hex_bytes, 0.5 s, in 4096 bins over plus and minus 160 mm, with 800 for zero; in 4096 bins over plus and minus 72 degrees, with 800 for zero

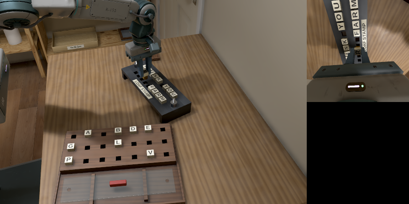R -45 601 809, 0 100 0, -86 0 -51, 19. Camera 697, -2 68 73, 100 2 0

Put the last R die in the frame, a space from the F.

8037FA911800800800EB0
